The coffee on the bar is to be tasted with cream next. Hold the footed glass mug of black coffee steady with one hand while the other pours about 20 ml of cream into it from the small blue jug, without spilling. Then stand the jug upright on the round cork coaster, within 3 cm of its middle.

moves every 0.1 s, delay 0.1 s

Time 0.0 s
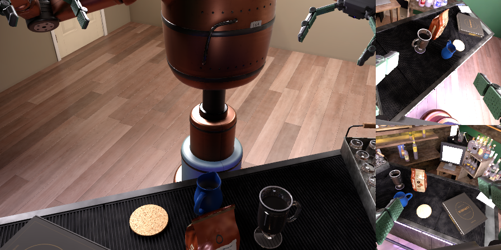C536 R430562428548547426428472436138e379592536 L583586442445564446423486562138e668592531

hold
R500502500 L500502500
R500507500e501510497 L500507500e503502502
R500514500e502520495 L500514500e504507503
R500523500e503529495 L500523500e505513504
R500529500e503534497 L500529500e505518505
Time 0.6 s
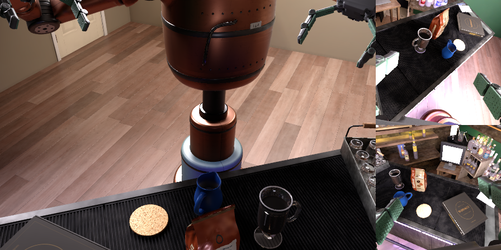C536 R430564428548547426428472436138e379594536 L583588442446564446423486562138e668592532

R501531500e503534497 L500532500e505522505
R501529501e502533497 L501530501e504523503
R501529501e502532497 L501529501e503524502
R500528500e501531497 L501528501e503524501
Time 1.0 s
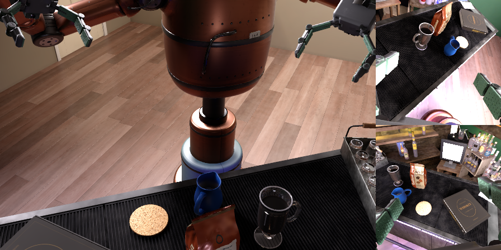C536 R430574428548547426428472436138e380605535 L583598442446564446423486562138e670599533

R500528500e501530497 L500528500e503524500
R500528500e501531497 L500528500e502524500
R500528500e502531497 L500528500e502524500
R500526500e502529497 L500526500e502523500
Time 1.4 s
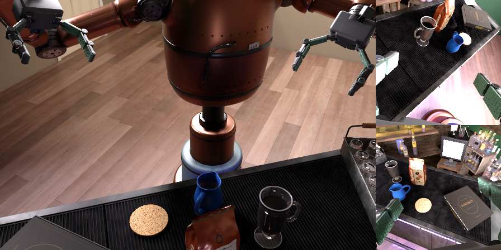C536 R430583428548547426428472436138e381616534 L583607442446564446423486562138e671607534

R500525500e501527497 L500524500e502522500
R500525501e501528497 L500525500e503521500
R500524501e501528496 L500524501e503521500
R500519501e501525494 L500520501e503518499
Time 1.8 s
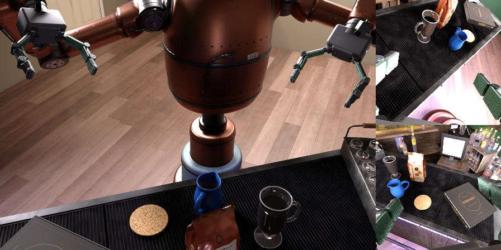C536 R430592428548547426428472436138e381625533 L583616442445564446423486562138e672614534

Re500516494 Le503510499
hold
hold
hold
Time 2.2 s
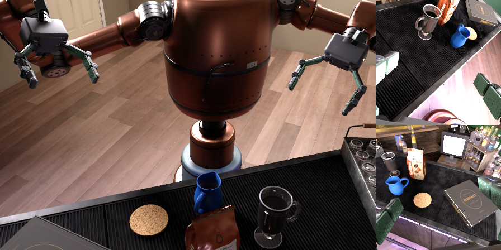C536 R430597428548547426428472436138e382632531 L583621442446564446423486562138e673619533

hold
hold
L498502499500498500500
L493503499500496499500
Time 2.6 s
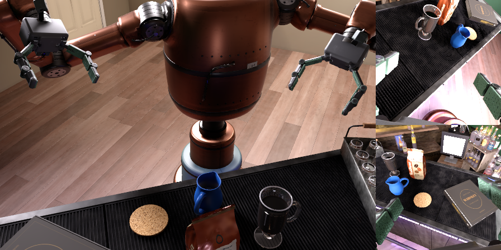C536 R430597428548547426428472436138e382632531 L583621442446564446423486562138e673618533

L482507497500493498500
R500501500 L469512494500490497496
L456517491501487497500
L447520490501485496494
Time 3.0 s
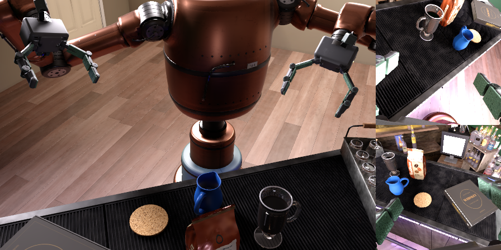C536 R430597428548547426428472436138e382632531 L577624441452566442417488555136e671617530

L442522489501484496500
L441522489500483496500
L441523489500483496500
L441522489500482496496
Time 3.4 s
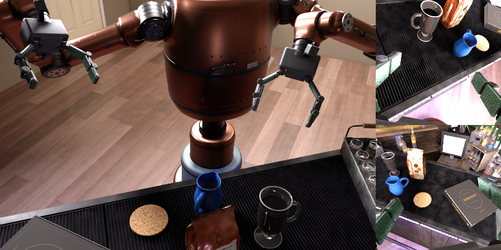C536 R430597428548547426428472436138e382632531 L558631437466568435408491539132e659615512

L440523489501483495500
L440523489501483495500
L440523489501484495500
L441523490500485496500
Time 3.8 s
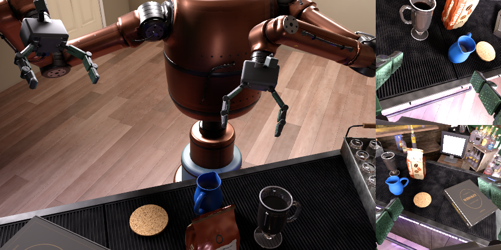C536 R430597428547547426428472436138e382632531 L538639433482570431402495520128e637614493

L443524489500486497500
L447525488500488497497e429491478
L457524486500491498500e442489485
L467522485500495498500
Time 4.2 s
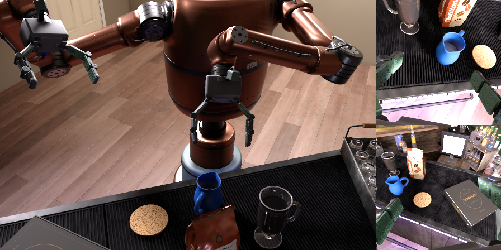C536 R430597428547547426428472436138e382632531 L519647430496571429400499504125e611613483

L481518486
L490514489
L497508493
hold
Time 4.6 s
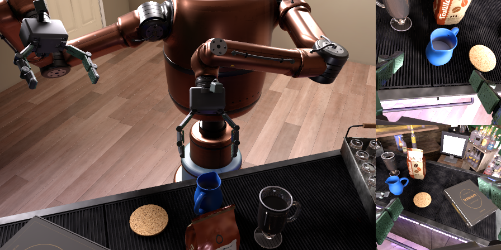C536 R430597428548547426428472436138e382632531 L512653425500571429400501501125e600611481

L500501499
hold
hold
hold
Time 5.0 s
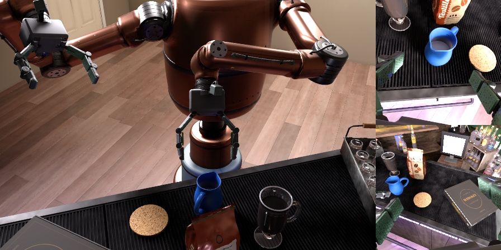C536 R430597428548547426428472436138e382632531 L512653425499571429400500501125e599612481

hold
hold
L501499501
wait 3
L500505495500500500496
L501512489500499500491
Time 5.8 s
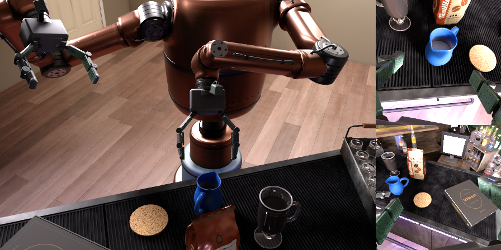C536 R430597428548547426428472436138e382632531 L512653425499571429400500501125e600612481

L501523479
L501532471500499500491
L501536467
L501535467500500501494
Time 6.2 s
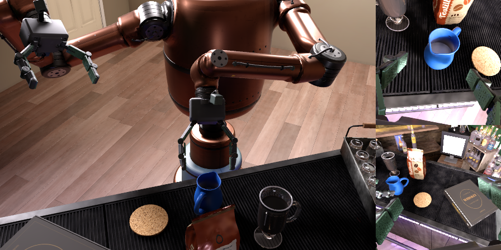C536 R430597428548547426428472436138e382632531 L512659419500571430400500500113e598615481

L501529472
L501524477499501501494
L501517484499501500500
L500512489
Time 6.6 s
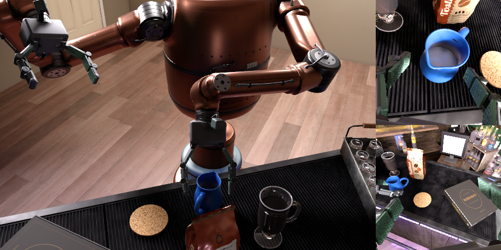C536 R430597428548547426428472436138e382632531 L512670409500571430400500500103e596620482

hold
hold
hold
L501500500500500500495
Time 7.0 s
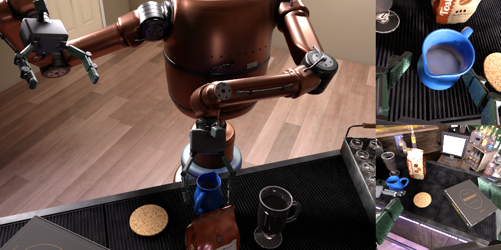C536 R430597428548547426428472436138e382632531 L512673406500571429400500501102e595621482

hold
hold
L500500500
L500500500500500500465
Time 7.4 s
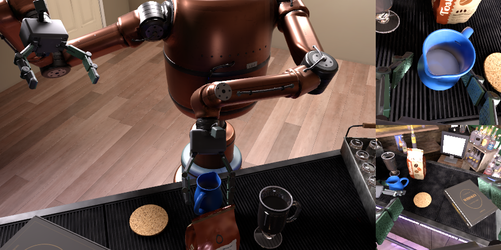C536 R430597428548547426428472436138e382632531 L512673406500571429400500501097e595621482

hold
hold
hold
hold
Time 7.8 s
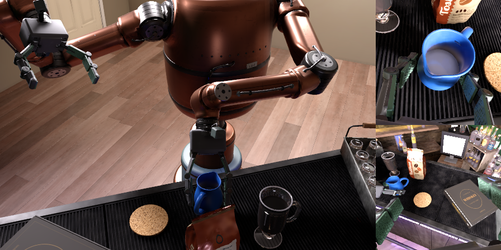C536 R430597428548547426428472436138e382632531 L512673406500571429400500501078e595621482

hold
hold
hold
hold
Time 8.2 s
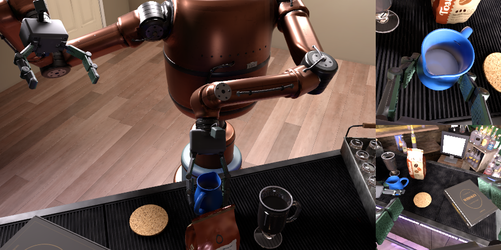C536 R430597428548547426428472436138e382632531 L512673406500571429400500501074e595621482

hold
L501498500
L501496500
L501490500
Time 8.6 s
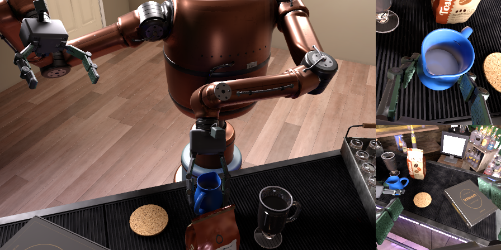C536 R430597428548547426428472436138e382632531 L512673406500571429400500501073e595621482

L501484500500502501500
L500482500500507501500
L500483500499514500500
R501499501 L501489500499519500500
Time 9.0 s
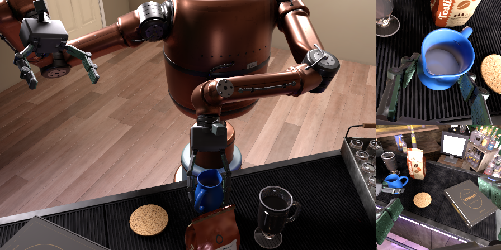C536 R430597428548547426428472436138e382632531 L512669406498571430400500503073e596619482

L501493500500522500500
L501498501500523501500
L500499501500523501500
L500500501500523501500
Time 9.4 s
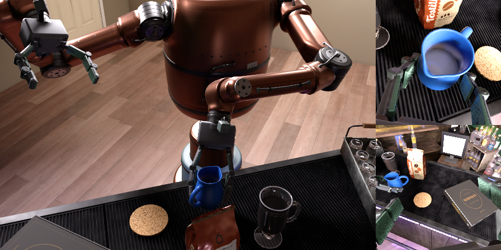C536 R430597428548547426428472436138e382632531 L512667405482571432403500526073e606619483

L500499501500523500500
L501499500500523500500
L501500501500523500500
L502504500500522500500
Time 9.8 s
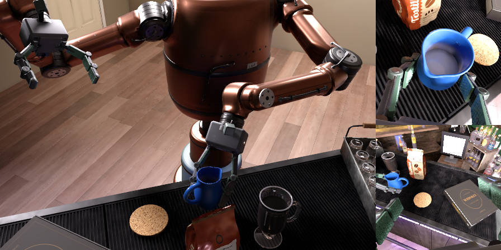C536 R430597428548547426428472436138e382632531 L512667406465571439414500550073e614619485

L501509500499519501500
L501513499499513501500
L501514500
L500511501
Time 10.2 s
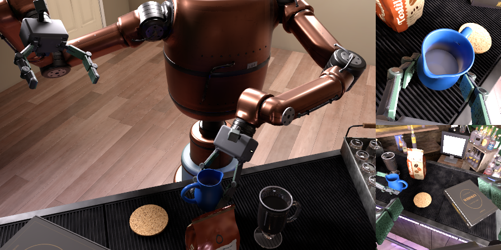C536 R430597428548547426428472436138e382632531 L512670405452571449427500568073e617623487

L500507501
L500504501
hold
hold
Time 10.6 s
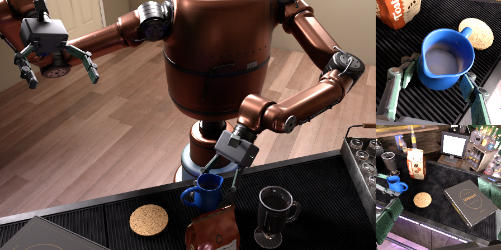C536 R430597428548547426428472436138e382632531 L512673405451571449428500570073e617625487

R501501500500498500500 L501501501500500500527
R503502499501496500500 L501501501500500500537
R509508497502493500500
R515514494504490500497 L501499501500500500532
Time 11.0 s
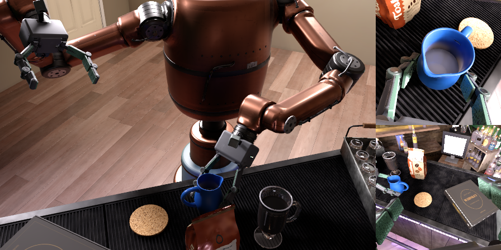C536 R430598428549547427429472435138e382632531 L512673406451571449428500570079e618625487

R525524490505486500500 L504495503
R532532486506483499496 L507490507500500500519
R537538483506481499500 L513481513
R539539482506481499500 L519472520
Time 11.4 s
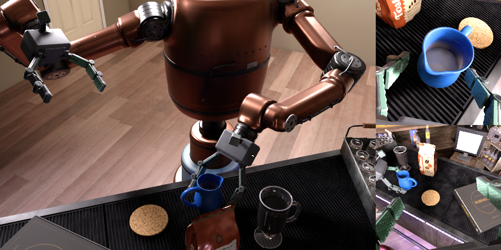C536 R437604425559551437439476424134e382632526 L513672406451571449428500570113e619624488

R539539483506481500500 L528464525500501500500
R539539484506481500497 L535458527500502501500
R538538484506480499500 L544458522500505501500
R537538484506480499500 L551460515499508502500
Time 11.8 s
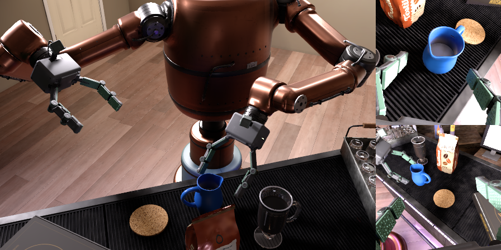C536 R449617419571554455458482411131e385633516 L521662413451570449429501570114e629619491

R537538484506481499500 L556464506499510503500
R538538483506481500497 L559467498498512504497
R539539484506481500500 L560470489498513505500
R539540483506482500500 L559473481497514505496
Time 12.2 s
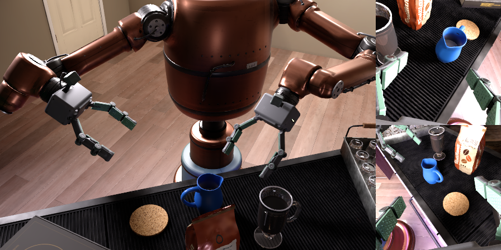C536 R461630413580556477479489403128e391634503 L538649417444568453436500577114e644616499

R540541482506483500500 L557478473497514505500
R540540482505484500500 L554481466497514505500
R539539484505486500500 L548486459497514506500
R537536487504488500497 L541492455497513505500
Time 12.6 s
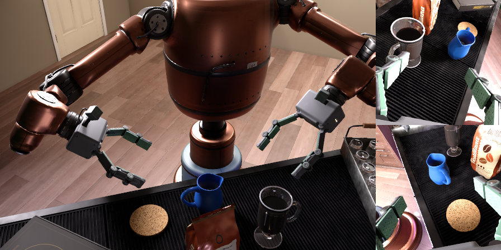C536 R474644407583556498500497400128e402638487 L557641409434564461449499586110e649620504

R533531491e530514477 L527500456497510504500
R528525494501496500500 L514506461497507502500
R521518497 L501509472
R514512499 L495509483
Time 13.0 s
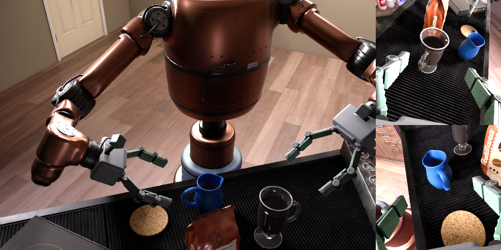C536 R486655403583556510511501401125e412642478 L568640394426559469461499592110e640620497

R508506500
R504502501 L497503497
hold
L499500500500500500500
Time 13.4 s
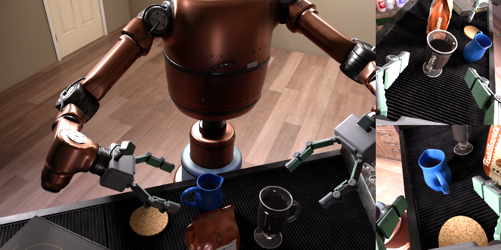C536 R489658402583556510512500401125e414644477 L567643390425559469462500593110e635620494

hold
L500500500
hold
R504501501500500500496 L498502500500500500495
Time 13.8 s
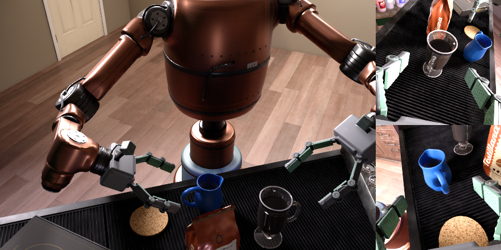C536 R489658403583556510511500401125e414644477 L567643390425559470462500593110e634620494

R509505501 L494507498
R520513502500500500491 L485516494500500500492
R531521504 L475525489
R539526505500500500495 L468530486500500500497
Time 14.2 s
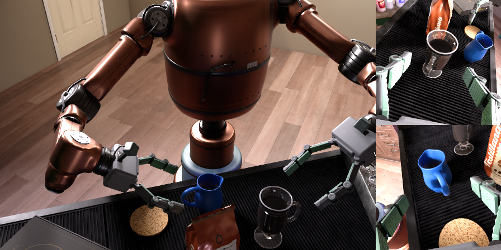C536 R492659403583556510511500401117e415645477 L565645389425559470462500593102e633621493

R541528506 L466531485
R537525505500500500495 L468527487499500500497
R531521505 L473522489499499500500
R524515503499500500494 L479517492499499500497
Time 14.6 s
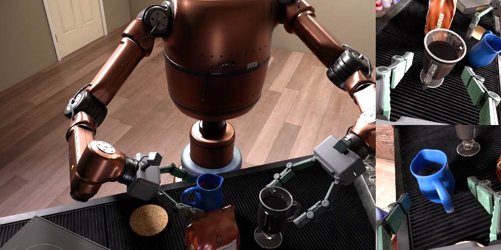C536 R505668404582556510512501401108e420651477 L554655384425559470463499593095e622624489

R517510503 L486511494
R511506502 L491507497
hold
hold
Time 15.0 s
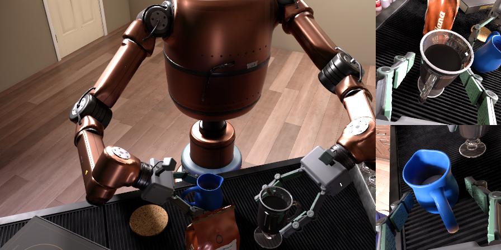C536 R511673405582556510512500401102e423653477 L548659382425559469462500593092e617625487

hold
R500500500500500500495 L500500500500500500496
hold
hold
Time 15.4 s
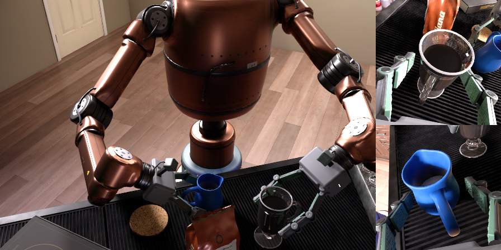C536 R512673405582556510512500401100e423653477 L548660382425559469462500592091e617626487

hold
R501500501500500500465 L499499500500500500473
hold
hold
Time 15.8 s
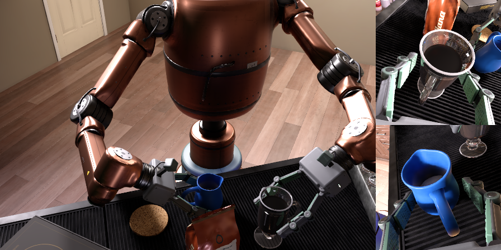C536 R512673405582556510512500401090e424653477 L548660382425559469462500592081e616626487

hold
hold
L501500500
hold
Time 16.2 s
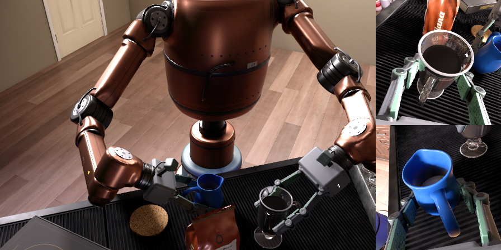C536 R512673405582556510512500401073e424654477 L547660382425559469462500592065e616625487

L501500500500500500495
hold
hold
hold
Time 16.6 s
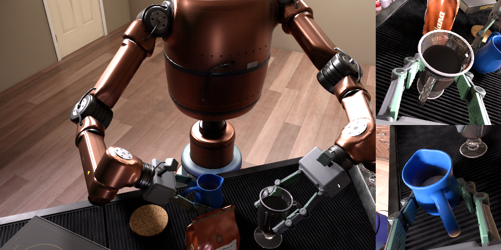C536 R512673405582556510512500401072e424654477 L548660382425559469462500593065e616626487

hold
R500496500
R500491500
R501481499
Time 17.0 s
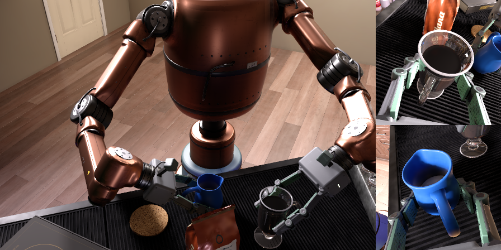C536 R512673405582556510512500401072e424654477 L548660382425559469462500593065e616625487

R503473498500501500500
R506468497500506500500
R509469496500511500500
R509474495500516500500e490500507
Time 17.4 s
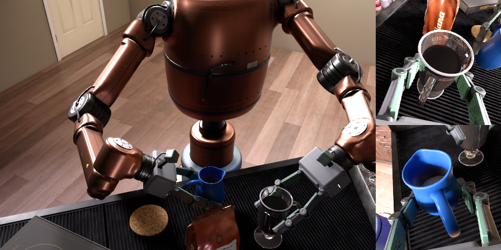C536 R513665404582556507508500400072e423651475 L548660382425559469462500593065e616625487

R509480495500519500500
R509485494500521499500
R508487495500521499500
R507489495500521500500
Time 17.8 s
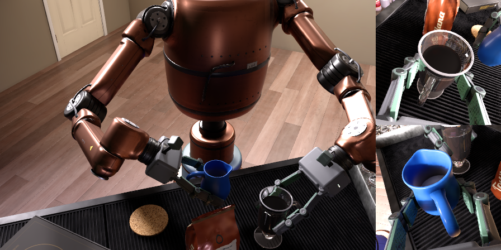C536 R516659402582556489486500401072e419651478 L548660382425559469462500593065e616626487

R506489496500521501500
R506489496500521503500
R506490497501520505500
R506490497502519508500
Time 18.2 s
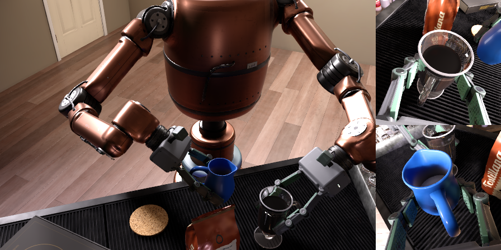C536 R518656401576558470463500407072e414649481 L548660382425559469462500593065e616626487

R506490497503518510500
R506490496504517511500
R506490496504516512500
R505490496505515512500
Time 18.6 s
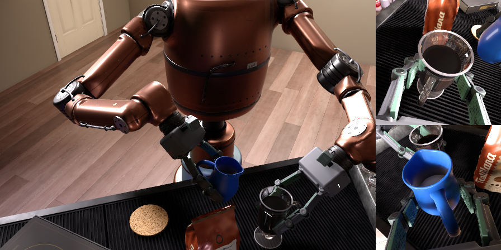C536 R520653400561567458445498417072e414641476 L548660382425559469462500593065e616626487

R505489496506513512500
R505490497506511511500
R505490497505508510500
R505491498504505508500
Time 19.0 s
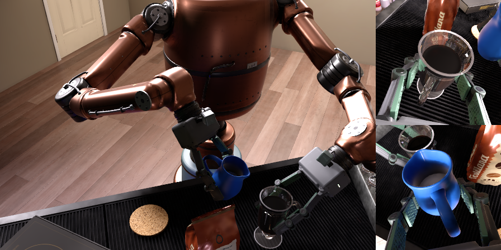C536 R522650398545577455433495426072e420633467 L548660382425559469462500593065e616626487

R505492498
R504494499
R502496500501500501500
hold
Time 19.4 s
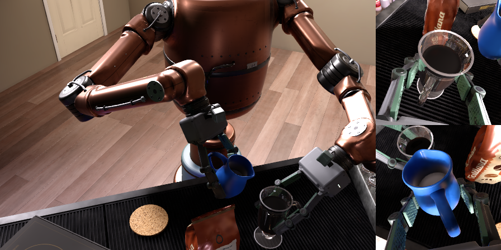C536 R523648397539581456431493427072e425629461 L548660382425559469462500593065e616626487

R500498500
hold
hold
R501498500501500502500
